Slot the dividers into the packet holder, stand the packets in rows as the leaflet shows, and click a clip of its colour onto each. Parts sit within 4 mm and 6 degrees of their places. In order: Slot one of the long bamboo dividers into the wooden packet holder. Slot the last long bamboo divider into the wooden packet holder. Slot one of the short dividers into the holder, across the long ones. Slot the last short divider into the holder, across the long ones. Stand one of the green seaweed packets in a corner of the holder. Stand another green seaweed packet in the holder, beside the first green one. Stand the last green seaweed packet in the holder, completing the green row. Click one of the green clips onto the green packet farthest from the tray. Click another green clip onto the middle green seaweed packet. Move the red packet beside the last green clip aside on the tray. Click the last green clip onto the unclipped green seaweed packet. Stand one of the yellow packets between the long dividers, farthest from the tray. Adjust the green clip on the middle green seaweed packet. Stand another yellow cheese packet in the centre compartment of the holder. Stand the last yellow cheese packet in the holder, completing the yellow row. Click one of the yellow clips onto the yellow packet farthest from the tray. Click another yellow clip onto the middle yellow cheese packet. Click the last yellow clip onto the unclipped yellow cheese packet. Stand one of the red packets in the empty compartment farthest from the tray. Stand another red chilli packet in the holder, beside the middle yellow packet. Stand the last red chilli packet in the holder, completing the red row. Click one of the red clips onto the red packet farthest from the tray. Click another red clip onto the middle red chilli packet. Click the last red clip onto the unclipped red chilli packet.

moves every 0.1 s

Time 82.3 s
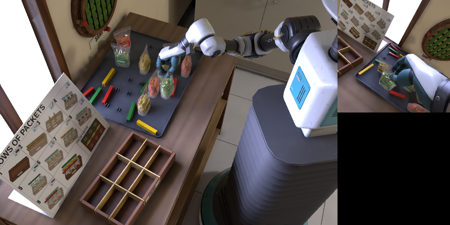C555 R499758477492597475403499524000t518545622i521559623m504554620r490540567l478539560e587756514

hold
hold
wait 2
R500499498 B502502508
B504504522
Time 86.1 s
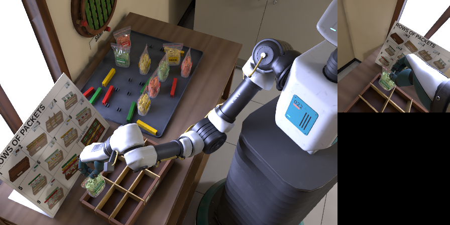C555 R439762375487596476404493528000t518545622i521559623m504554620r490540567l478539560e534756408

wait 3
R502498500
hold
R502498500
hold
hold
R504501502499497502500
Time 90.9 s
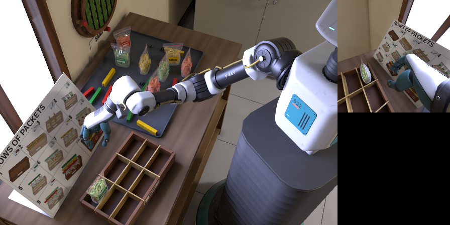C555 R439765408496592462401493491030t515524625i523569625m506569625r490540567l478539560e532756461

B506507444
B507508436
B507509428
B507509424
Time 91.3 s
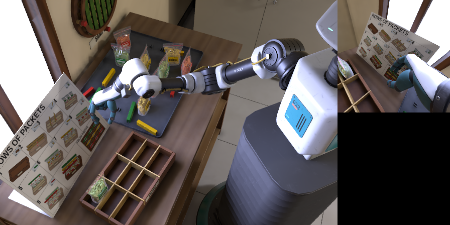C555 R443765434490592463401492509030t515524625i523569625m506569625r490540567l478539560e543756469

B508510420
B508510418
B508510418
B508510419
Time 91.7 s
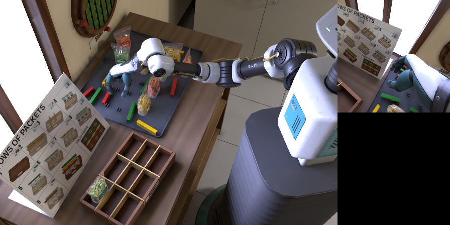C555 R454765466481592466405492532030t515524625i523569625m506569625r490540567l478539560e560756477

B508510423
B507509428
B506508436
B505507444
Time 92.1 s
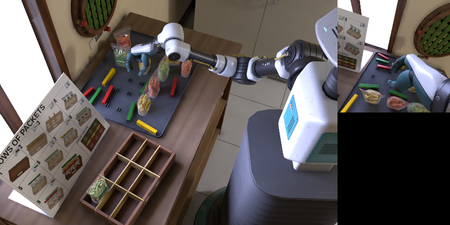C555 R470765491475592471414492551030t515524625i523569625m506569625r490540567l478539560e576756480

B504506455
B503504466
B502503478
B501501490
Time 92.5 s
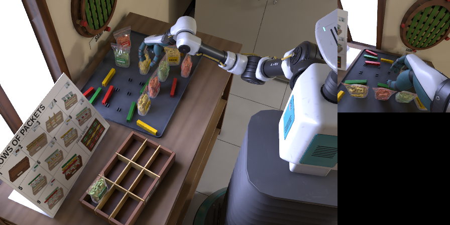C555 R480765503472592474420492559030t515524625i523569625m506569625r490540567l478539560e584756481

hold
hold
hold
hold
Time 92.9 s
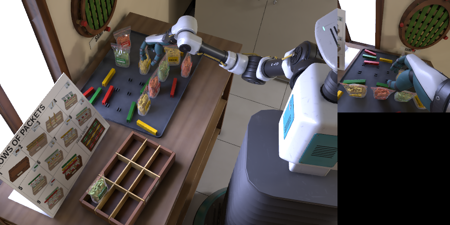C555 R480765504472592474420492560030t515524625i523569625m506569625r490540567l478539560e584756481

R505497504499496500500
R511497510498492501500
R517497519498489501500
R520497522497486501500
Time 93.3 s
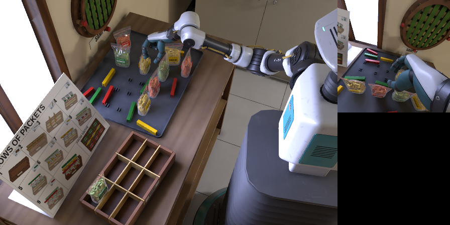C555 R483765506473592470416493554030t515524625i523569625m506569625r490540567l478539560e591751489

R522495525496484502500
R522496525496483502500
R521500523496484501500
R518505519497487501500
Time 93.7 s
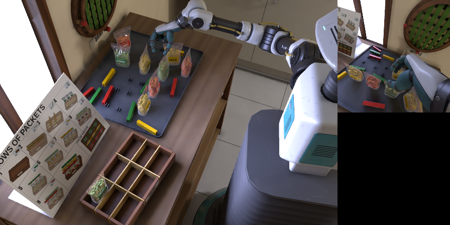C555 R492764517480589460405494532030t515524625i523569625m506569625r490540567l478539560e601736503

R511513511498492500500
R505518504499496500500
R501513499
R500504499500500500500
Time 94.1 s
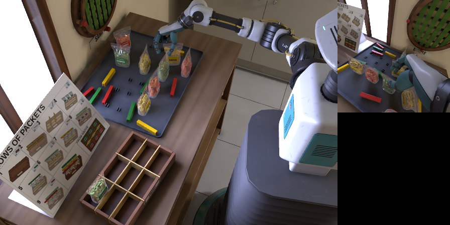C555 R495770520483588456403494524030t515524625i523569625m506569625r490540567l478539560e601735503

R500499499
hold
hold
R501506498
R501513498
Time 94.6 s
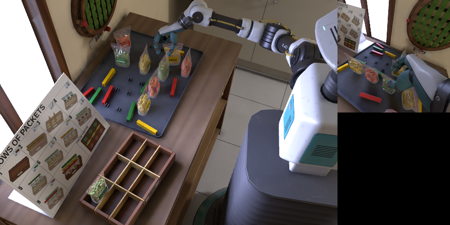C555 R495771520483588456403494525030t515524625i523569625m506569625r490540567l478539560e601735503

R501517498
R501515499500500500500
R501514499
R501512499
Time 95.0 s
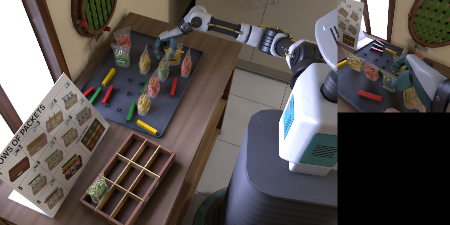C555 R496778520484588456403494525030t515524625i523569625m506569625r490540567l478539560e600739501

R500507498
hold
hold
hold
Rt501509500i499496500m498496501
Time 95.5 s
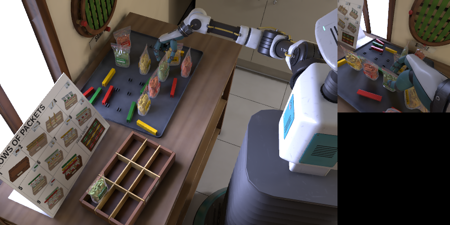C555 R496781520483588456403494525029t515525625i523569625m506569625r490540567l478539560e599740500

Rt501512499i499492498m498492497
Rt501513498i499492498m499492497
Rt502514498i499492498m500492497
Rt502513497i499493498m500493497
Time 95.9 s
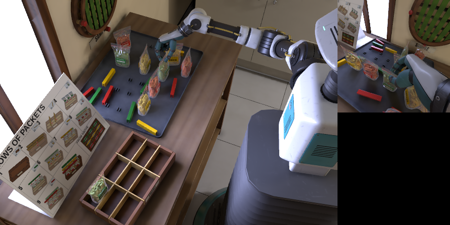C555 R496781520483588456403494525003t517541623i522559623m504559622r490540567l478539560e599740500

Rt502510498i499493498m500493497
Rt501510497i499493498m500493497
Rt502515494i499492497m501493496
Rt502518492
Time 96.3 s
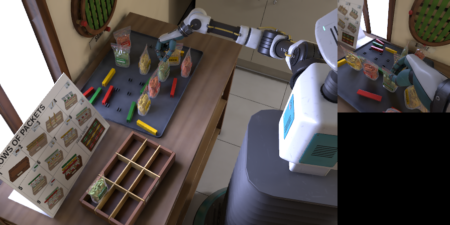C555 R495781520483588456403494525000t518544623i521558623m504555620r490540567l478539560e599740500

Rt501519491
Rt500520490m500496498
hold
hold
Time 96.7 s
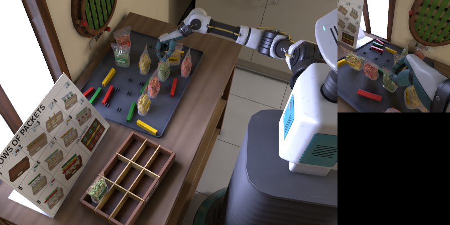C555 R495781520483588456403494525000t517545623i521559623m505556620r490540567l478539560e599740500

R501489499
R501479499
R500467499
R500461498
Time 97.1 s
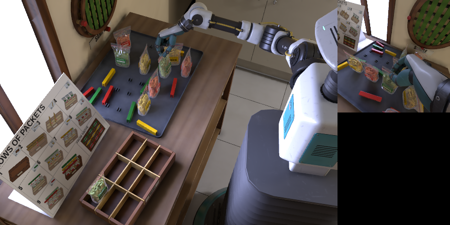C555 R496772520484588456403494525000t517545622i521559623m504556621r490540567l478539560e601737502

R500453499
R501449499
R500447498
R500448493500502500500
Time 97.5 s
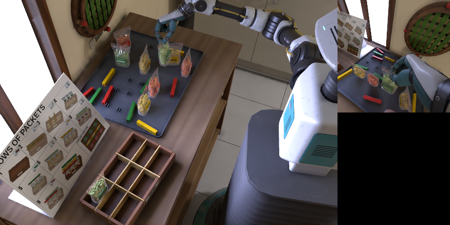C555 R496755520483589457403494525000t517545622i521559623m504556621r490540567l478539560e602726508

R498456481500506501500
R497467468500511501500
R496484459500513501500
R495496457500513501500
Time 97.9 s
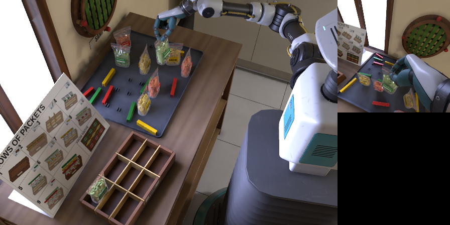C555 R494742508476589460408493539000t517546622i521559623m504556621r490540567l478539560e607719511

R495502462499512502500
R496502472499510502500
R498501484
R499500493500502500500
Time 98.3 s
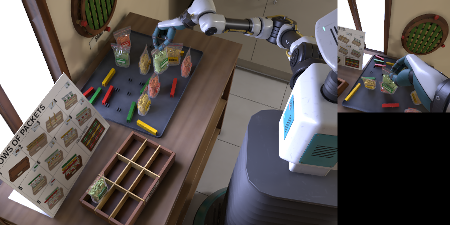C555 R492743498470588463413491549000t517546622i521559623m504556621r490540567l478539560e606730506

hold
hold
hold
B501502508
B502505521
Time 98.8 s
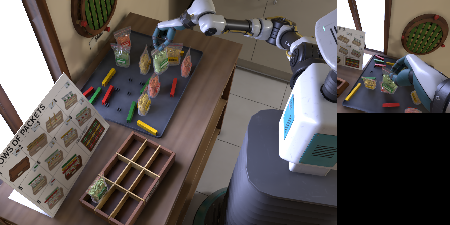C555 R492743498470588462413491549000t517546622i521559623m504556621r490540567l478539560e604731506

B504509537
B506512551
B507515563
R497499498 B507517571
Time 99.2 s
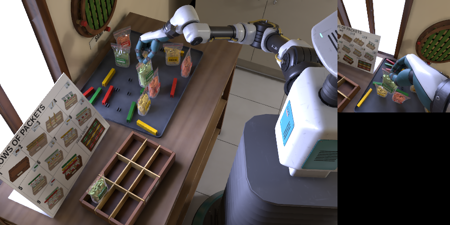C555 R475743477476588459407491537000t517546622i521559623m504556621r490540567l478539560e585731501

B508518575
B508518575
B508517572
B507515566
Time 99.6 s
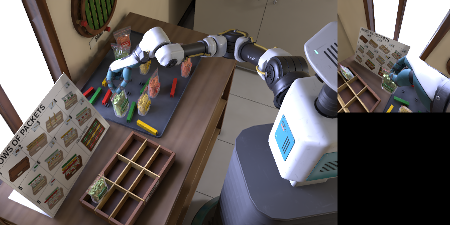C555 R456743446484588455402492519000t517546622i521559623m504556621r490540567l478539560e557731488

B506513556
B504510542
B502506526
hold
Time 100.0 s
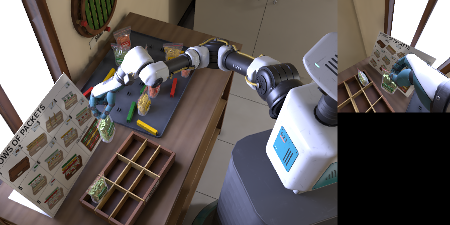C555 R446743418491588453400492504000t517546622i521559623m504556621r490540567l478539560e542730478

hold
hold
hold
hold
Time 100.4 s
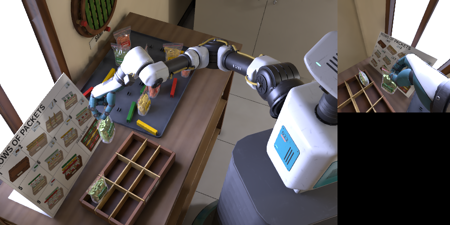C555 R446743419491588453400492503000t517546622i521559623m504556621r490540567l478539560e542731478

R501499496
R504504489500503500500
R507510480500507501500
R510515472500510501500
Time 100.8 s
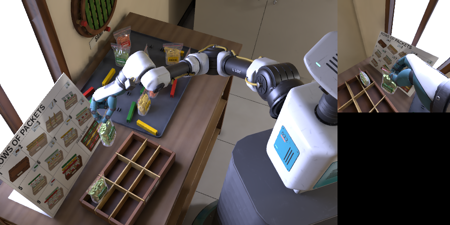C555 R447745415489588453401491508000t517546622i521559623m504556621r490540567l478539560e542739472

R511517468501511501500
R512518467501511501500
R512519467501511501500
R511521469500511501500
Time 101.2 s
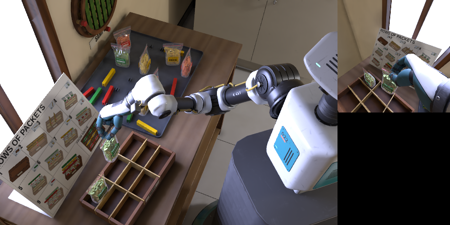C555 R451753403480588456403490523000t517546622i521559623m504556621r490540567l478539560e544763442

R508523479500508501500
R505524490
R502515498501501500500
R501506500
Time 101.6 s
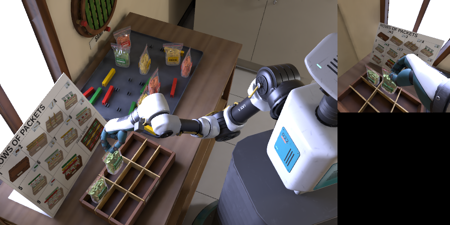C555 R453762398477588458405489530000t517546622i521559623m504556621r490540567l478539560e551770427

hold
hold
hold
hold
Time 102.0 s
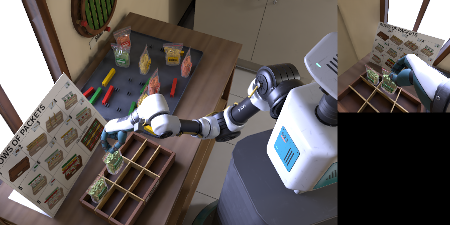C555 R453762398477588458405489530000t517546622i521559623m504556621r490540567l478539560e551770426

R503502498503502504500
R505505498505503508500
R505509497505502506500
R503510498
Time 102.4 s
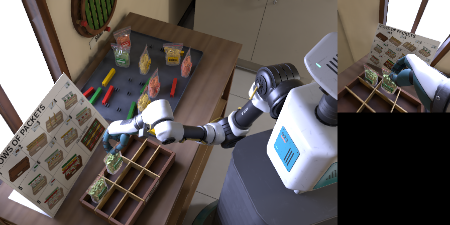C555 R453764398470588462407482531000t517546622i521559623m504556621r490540567l478539560e556773421

R501512499
R501514500
R501518500
R501520499
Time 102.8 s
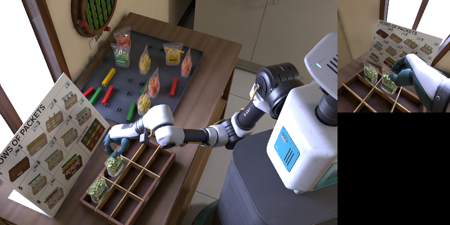C555 R454771398470588464407481531000t517546622i521559623m504556621r490540567l478539560e560774421

R501519499
R501514499
R501507499
R501502499
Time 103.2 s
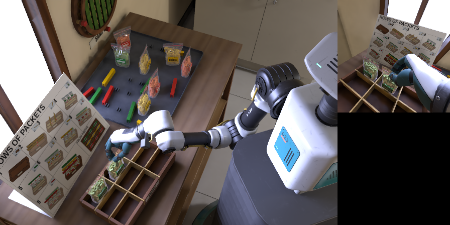C555 R454777398469588464407481531000t517546622i521559623m504556621r490540567l478539560e563774421

hold
R501500499500501500500
hold
R500500499500500500500
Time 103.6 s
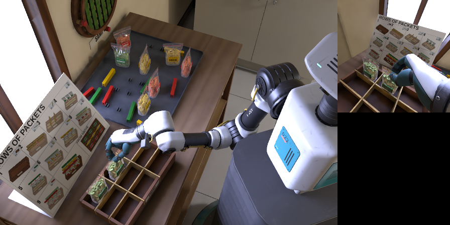C555 R454777398469588464407480532000t517546622i521559623m504556621r490540567l478539560e563774420

hold
hold
Rt499502499i500495498m500497499
Rt500499500i500499500m500499500
Rt500498500i500502500m500502500
